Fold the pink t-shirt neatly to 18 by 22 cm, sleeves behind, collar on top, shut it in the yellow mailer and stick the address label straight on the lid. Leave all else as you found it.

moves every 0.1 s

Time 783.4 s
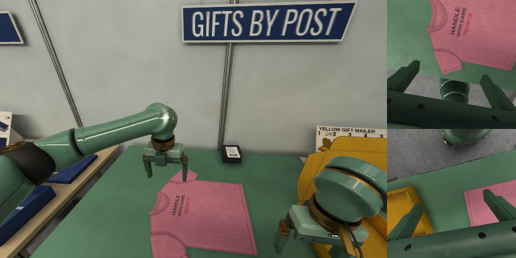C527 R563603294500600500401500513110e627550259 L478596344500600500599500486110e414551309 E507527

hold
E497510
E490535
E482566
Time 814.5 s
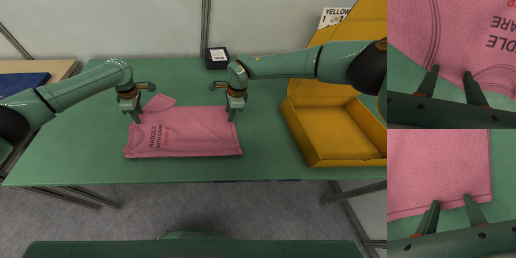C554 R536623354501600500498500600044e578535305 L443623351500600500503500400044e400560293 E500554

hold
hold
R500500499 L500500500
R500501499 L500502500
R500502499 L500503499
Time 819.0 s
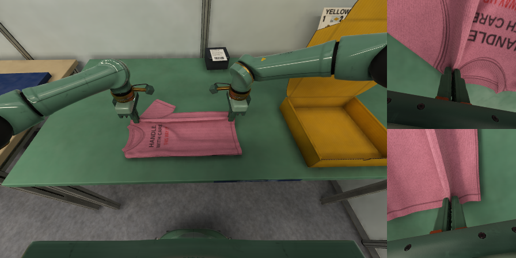C554 R536618347500600500497500600004e583531304 L443619344500600500503500400003e395559290 E500554

R500479491498500500500 L500479491498500500500
R500480490497500500500 L501480490497500500500
R500480489497500500500 L500479489497500500500
R500479488497500500500 L500480488497500500500
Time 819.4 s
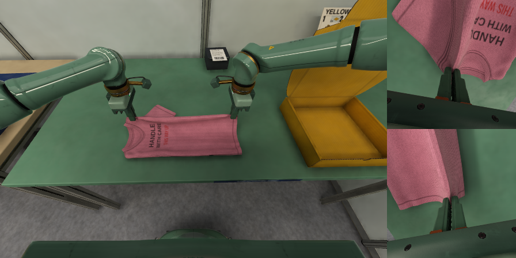C554 R536610343500600496497504600004e586525302 L443610340500600497503497400003e392554289 E500554

R500479487497500500500 L500480487497500500500
R500481487497500500500 L501480487497500500500
R500482486497500500500 L500481486496500500500
R499482485496500500500 L500482485496500500500
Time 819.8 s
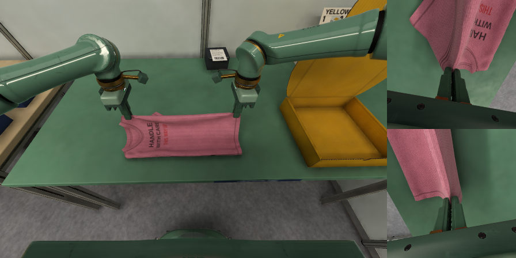C554 R536602337500600492497508600004e589519300 L443602334500600492503492400003e390549289 E500554

R499483485496500500500 L501484484496500500500
R500484483496500500500 L500484484496500500500
R500485482496500500500 L500484483496500500500
R500485481496500500500 L501485481496500500500
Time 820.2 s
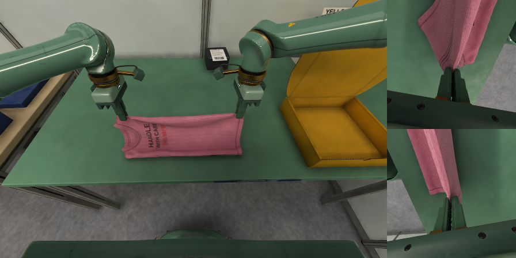C554 R536595330500599487497513599004e591515298 L443595327500599487503487401003e388544287 E500554

R500486480496500500500 L501486480496500500500
R500487479496500500500 L500487479496500500500
R500488479496500500500 L500489479495500500500
R500490479496500500500 L500491479495500500500
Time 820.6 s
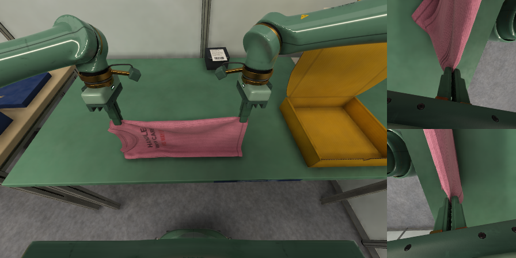C554 R536590321500598482497518598004e594512295 L443591319500598481503481402003e385540285 E500554

R500492479496500500500 L501492478496500500500
R500494478496500500500 L501493478497500500500
R500494477496500500500 L500494478497500500500
R500495476496500500500 L500495477496500500500
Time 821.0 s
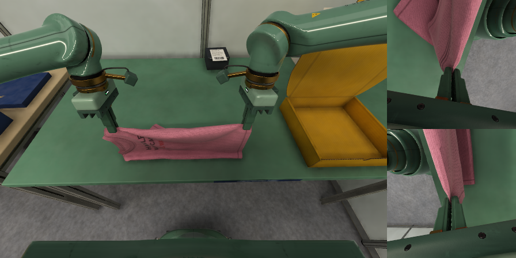C554 R536587312500597477497523597004e597510293 L443588309500597477503477403003e382537283 E500554

R500496477497500500500 L500496477496500500500
R500497482497500500500 L501497481497500500500
R500498487 L500498487498500500500
R500499493 L500499493
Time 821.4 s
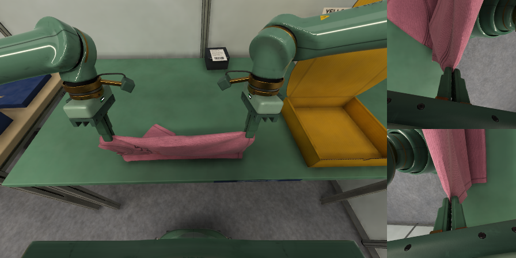C554 R537586305500596474497526596004e599510291 L443587302500597474503474403003e380536280 E500554

hold
L500500499499500500500
L500500500
hold
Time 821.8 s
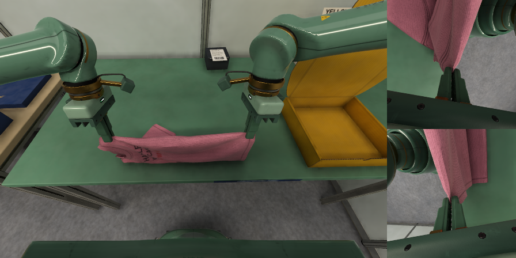C554 R537586305500596473497527596004e599510291 L443587302500596473503473404003e380536280 E500554

hold
hold
hold
hold
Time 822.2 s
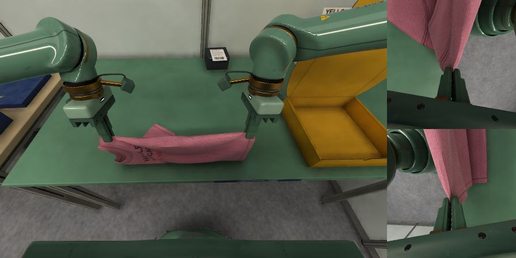C554 R537586305500596473497527596004e599510291 L443587302500596473503473404003e380536280 E500554

hold
hold
hold
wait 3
R500502502499500500500 L500501503
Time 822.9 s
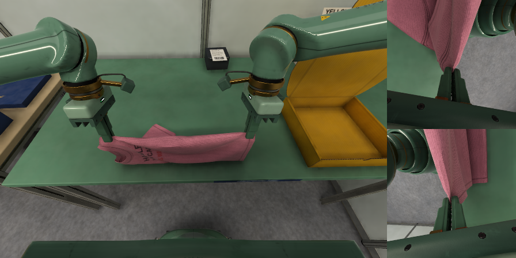C554 R537586305500596473497527596004e599510291 L443587302500596473503473404003e380536280 E500554

R500504506498500500500 L500504506499500500500
R500506510497500500500 L500506510497500500500
R500507513497500500500 L499507513497500500500
R500508513497500500500 L500508514497500500500
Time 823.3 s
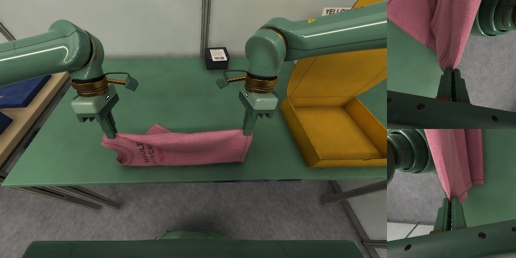C554 R536589310500595469497531595004e597512293 L443590307500595469503469405003e382537283 E500554

R500509513498500500500 L500509513497500500500
R500510513498500500500 L500510512498500500500
R501510512498500500500 L499510512498500500500
R501510512498500500500 L500510512
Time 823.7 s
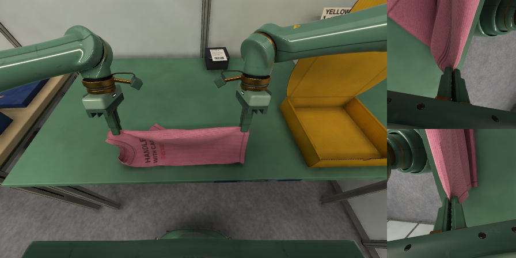C554 R536593315500594466497534594004e594515296 L443594313500594465503465406003e386540286 E500554

R500511512498500500500 L500510512498500500500
R500511512498500500500 L500511512
R500511511 L500511511498500500500
R500511511498500500500 L499511511
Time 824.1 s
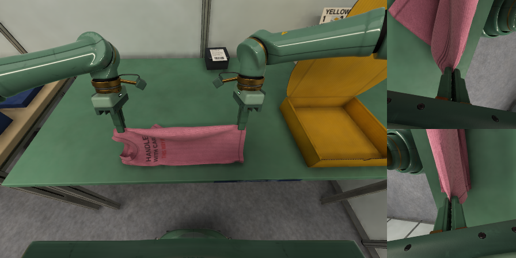C554 R536598321500593463497537593004e590519299 L443599318500593462503462407003e389542289 E500554

R501511511 L500511511498500500500
R501511512498500500500 L500511512498500500500
R500511512498500500500 L500511512498500500500
R500511511498500499500 L500511511498500500500
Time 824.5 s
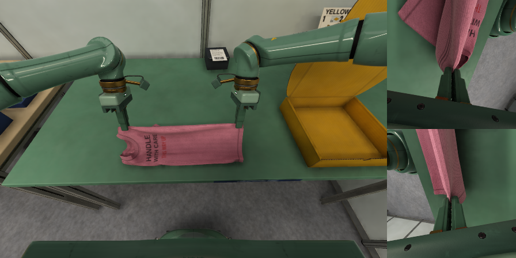C554 R536603326500591459497541591004e585524302 L443604323500591459503459409003e393545292 E500554

R500511511498500499500 L499511511
R500511512 L499510512499500500500
R500511512499500500500 L500510512498500500500
R501510512 L500511512
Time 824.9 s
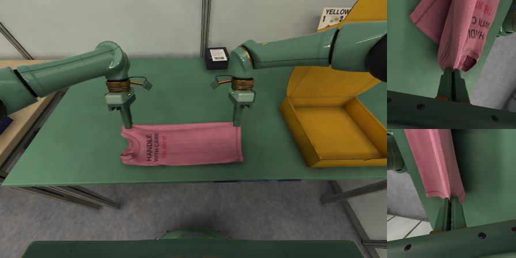C554 R536608331501590457497543590004e580528304 L443609328500590456503456410003e398548294 E500554

R501511512 L500511512
R500510513 L500510513502500501500
R500510513 L500510513
R500510513501500500500 L500510513
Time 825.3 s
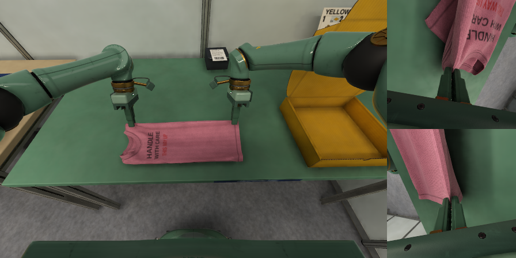C554 R536613337501590457497543590004e575533306 L443613334499590457503457410003e403551297 E500554

R500511513 L500510513
R501510513501500500500 L499510513501500500500
R501510513502500500500 L499510513
R500510514503499500500 L500510513502500500500
